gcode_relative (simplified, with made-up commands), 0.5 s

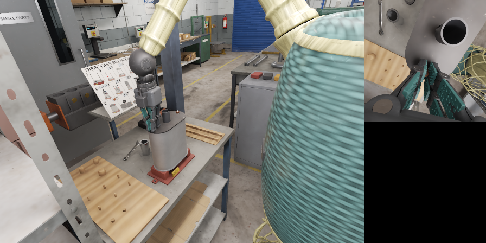R 581 -138 263, 0 0 -100, -99 11 0, 8. Base. Camera 240 414 627, 32 -81 -49, -94 -33 -7

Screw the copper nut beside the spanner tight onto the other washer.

G91 G1 X-0.7 Y0.3 Z-0.1 A-0.1 B0.0 C28.2 S23.7
